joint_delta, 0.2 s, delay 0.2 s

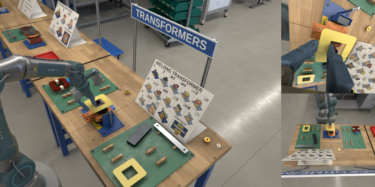R joints -23 -1 121 -9 45 115, 453 147 151, 29 0 -96, 96 5 29, 29. Torso joints 35. Base. Camera 124 -666 929, 48 61 -63, 81 -59 4

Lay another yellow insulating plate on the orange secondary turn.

R481567495485437537471 B500500500
